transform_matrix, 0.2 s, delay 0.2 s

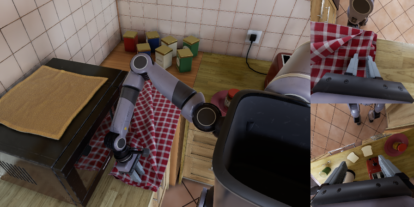R 374 -125 401, 0 0 -100, 0 100 0, 94. L -102 446 18, 3 -37 -93, -99 -11 1, 27. Camera -461 181 844, 64 33 -69, 44 -90 -2
right matrix: -1.000 0.000 -0.001 0.374 0.000 1.000 0.001 -0.125 0.001 0.001 -1.000 0.401; gripper: 0.094
left matrix: 0.103 -0.994 0.032 -0.102 -0.924 -0.107 -0.367 0.446 0.369 0.009 -0.929 0.018; gripper: 0.027

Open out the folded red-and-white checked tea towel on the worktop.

right matrix: -1.000 0.000 -0.001 0.374 0.000 1.000 0.000 -0.124 0.001 0.000 -1.000 0.401
left matrix: 0.100 -0.994 0.039 -0.102 -0.925 -0.108 -0.364 0.452 0.366 0.001 -0.931 0.016; gripper: 0.026
